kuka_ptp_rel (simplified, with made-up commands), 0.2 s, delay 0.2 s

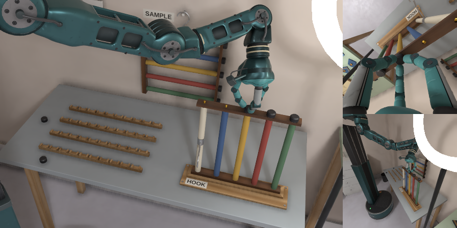R joints 13 58 42 -41 -110 -83, 600 -191 1071, 0 0 -100, 52 86 0, 16, tips 0 -17 152, 15 9 151, -13 8 152. Torso joints 806. Base. Camera -105 -744 1759, 46 61 -64, 80 -59 2

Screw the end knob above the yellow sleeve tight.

PTP_REL {A1 0.02, A2 -0.27, A3 2.16, A4 -0.54, A5 -0.72, A6 -2.00}
GRIP(9.3)
SET_thumb({thumb_x 0.0, thumb_y -2.3, thumb_z 0.7})
SET_index({index_x 3.0, index_y 0.7, index_z 1.6})
SET_middle({middle_x -2.5, middle_y 1.1, middle_z 1.2})
